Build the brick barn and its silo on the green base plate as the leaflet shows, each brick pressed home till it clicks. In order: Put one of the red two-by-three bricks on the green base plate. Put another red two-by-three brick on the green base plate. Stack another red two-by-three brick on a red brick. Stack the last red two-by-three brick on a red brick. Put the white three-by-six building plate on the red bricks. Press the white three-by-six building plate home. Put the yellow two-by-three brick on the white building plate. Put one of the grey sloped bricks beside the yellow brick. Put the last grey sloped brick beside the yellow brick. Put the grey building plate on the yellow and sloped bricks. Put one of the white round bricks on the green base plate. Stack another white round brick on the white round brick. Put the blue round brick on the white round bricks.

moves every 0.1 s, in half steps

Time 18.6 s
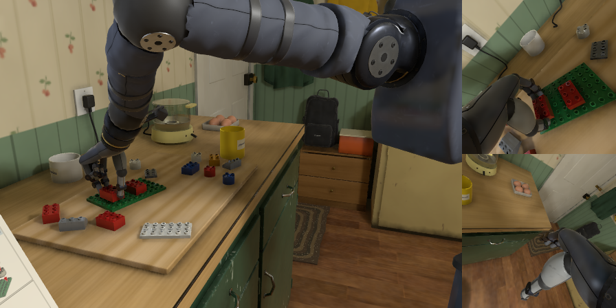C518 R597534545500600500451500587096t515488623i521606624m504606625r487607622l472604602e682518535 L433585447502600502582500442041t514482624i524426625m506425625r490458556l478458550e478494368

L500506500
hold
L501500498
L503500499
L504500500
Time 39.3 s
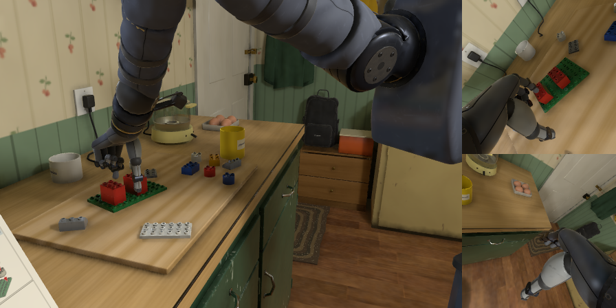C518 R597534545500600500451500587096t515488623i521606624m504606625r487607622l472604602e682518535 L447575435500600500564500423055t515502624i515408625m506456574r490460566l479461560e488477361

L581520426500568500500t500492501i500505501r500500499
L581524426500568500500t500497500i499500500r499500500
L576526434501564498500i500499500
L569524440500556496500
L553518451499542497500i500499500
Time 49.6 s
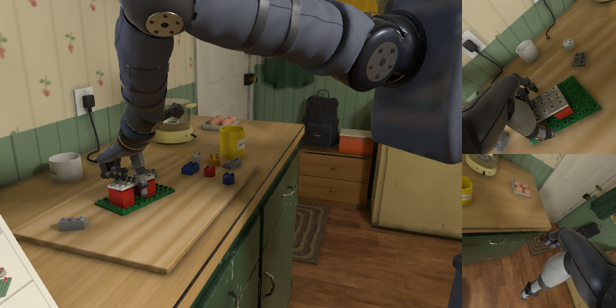C518 R597534545500600500451500587096t515488623i521606624m504606625r487607622l472604602e682518535 L443583448503599514580506440054t515501624i515406625m506457576r490460566l479461559e481489365

L508466497501500503500
L510456496499500513500
L514452493497498523500
L514462493498498525500
L511478494500498522500
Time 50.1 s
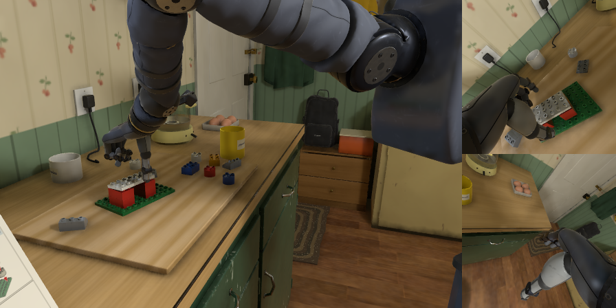C518 R597534545500600500451500587096t515488623i521606624m504606625r487607622l472604602e682518535 L445572447489599513579516441054t515501624i515406625m506457575r490460566l479461559e485483361

L505492498499498513500
hold
hold
hold
Li500499500
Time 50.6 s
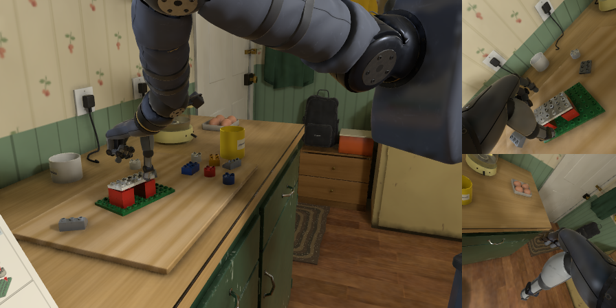C518 R597534545500600500451500587096t515488623i521606624m504606625r487607622l472604602e682518535 L446571447484598512578521441054t515501624i515406625m506457575r490460566l479461559e485484360

Lt516491502i501491498m500500505r500500501
Lt546465495i503478493m498489531r499500517l500501506
Lt557438478i508463482m497446551r496473548l497493529
Lt539420459i509462477m498402530r492422547l488459544
Lt500425454i508475482m500401496r493402517l480423524
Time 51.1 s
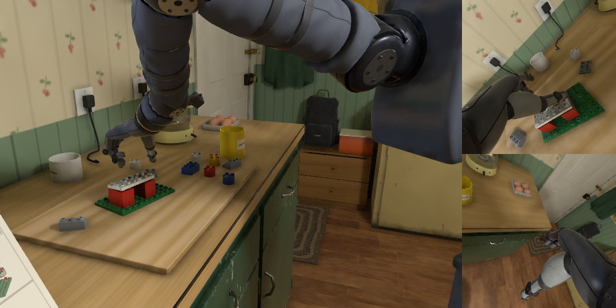C518 R597534545500600500451500587096t515488623i521606624m504606625r487607622l472604602e682518535 L446571447484598512578520441041t576445606i522370610m503409627r487436614l477454589e485484360

Li504489490r496424488l482428501
Lt484480488i502496495m501487491l492461489
Lt492497500i497508507m500509506r500491492l498491493
Lt495512509i491537524m499543519r501519512l500505503
Lt489526512i490570528m500586501r504570513l506534512
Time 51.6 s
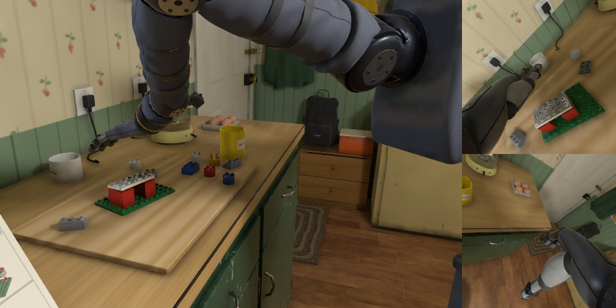C518 R597534545500600500451500587096t515488623i521606624m504606625r487607622l472604602e682518535 L446571447484598512578520441024t559400577i525363604m504358613r483361602l459386593e485484360

Lt478539508i495582515m502591466r507596480l516568495
Lt467546496i499555503m503561450r506576454l518568467
Lt475533495i502529496r504532452l507543459
Lt486519495i500507499
Lt495506498i500503499m500501496r500500492l504500492
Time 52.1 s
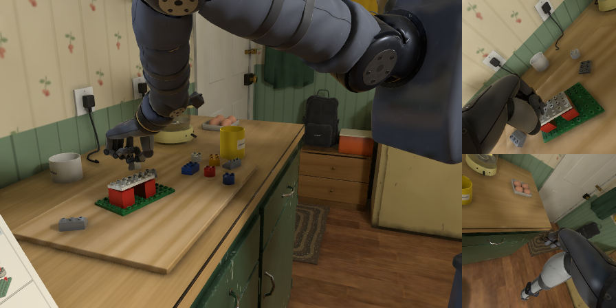C518 R597534545500600500451500587096t515488623i521606624m504606625r487607622l472604602e682518535 L446571447484598512578520441000t524453583i517449625m506456576r490460569l477462565e485484360

L500502500t497503498i500504499r500500497l502499496
L502512501i500503499l501499496
L502522501501500503500
L500524500
L500522500500500500500
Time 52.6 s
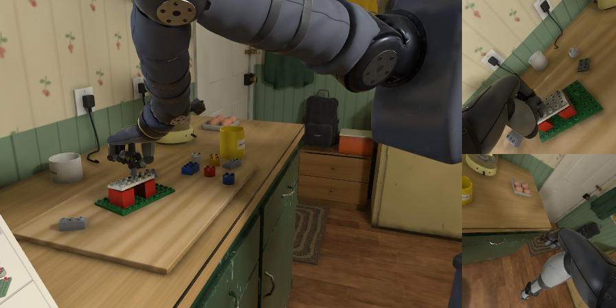C518 R597534545500600500451500587096t515488623i521606624m504606625r487607622l472604602e682518535 L446575447483598513578522441000t521456581i517453624m506457574r490460566l478461560e484487361

L500518500
L500516500
L500516500i500502500
L501524498
L501532498
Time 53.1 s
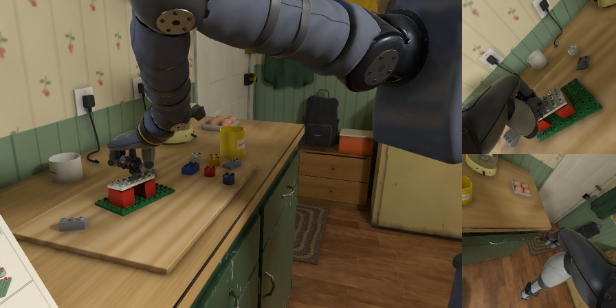C518 R598534545500600500451500587096t515488623i521606624m504606625r487607622l472604602e682518535 L446577447482597513578522441000t521456581i517454624m506457574r490460566l478461560e483489361

L500540500i500498501
L501540498i500498501
hold
Li499496501
hold
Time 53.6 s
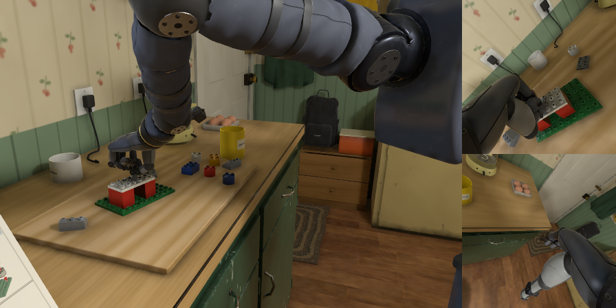C518 R598534544500600500451500587096t515488623i521606624m504606625r487607622l472604602e683518535 L446578447481597514578524442000t521456581i518454624m506457574r490460566l478461560e483490361

hold
Li500498501
L500534500i499497501
L500524500
L500512500i499495502
L500498500i499495502
L500484500i499494502
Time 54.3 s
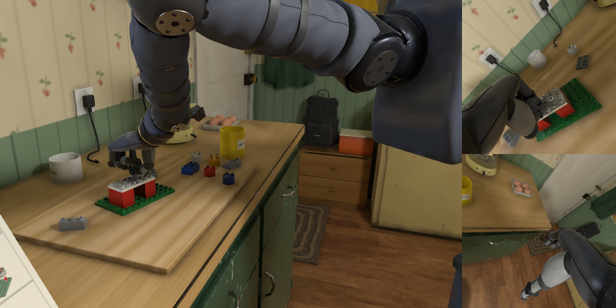C518 R597534545500600500451500587096t515488623i521606624m504606625r487607622l472604602e683518535 L446577447483598513578521441000t521456581i517453624m506457574r490460566l478461560e483489361

L500468500
L500458500i500499500
L503472499i500503499
hold
hold
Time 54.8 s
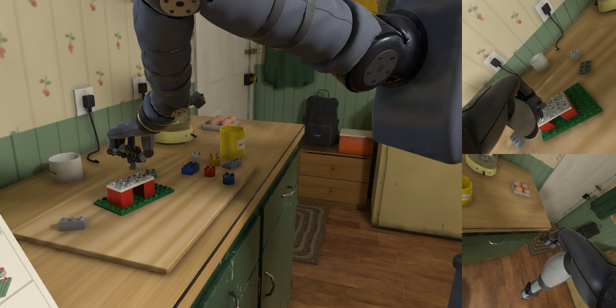C518 R597534545500600500451500587096t515488623i521606624m504606625r487607622l472604602e682518535 L446571447483598513578521441000t521456581i517451625m506457574r490460566l478461560e485484360

Li500501500
hold
hold
Lt500500502i500497501m500500501
Lt499502518i499482504m499499512
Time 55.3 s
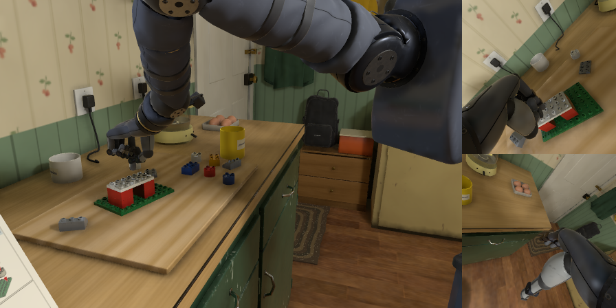C518 R597534545500600500451500587096t515488623i521606624m504606625r487607622l472604602e682518535 L446571447483598513578521441000t521456581i517452624m506457574r490460566l478461560e485484360

Lt497519538i500468505m499490532
Lt495542541i504454501m499461547
Lt496552525i504463498m501441538l501500500
Lt498537508i503477497m501447519
Lt499519499i504487497
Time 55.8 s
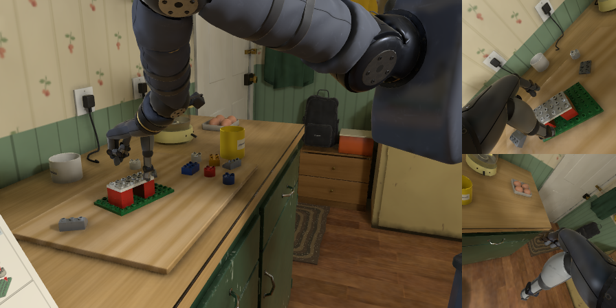C518 R597534545500600500451500587096t515488623i521606624m504606625r487607622l472604602e682518535 L446571447483598513578521441087t516504625i520401626m506404626r490460566l478461560e485484360

Lt499508498m501490499
hold
L506502511500504500500t500490501i501507500m500509500
L518504529500512500500t500488501i500511500m500512500
L534508553500520500500t500488501i500511500m500512500
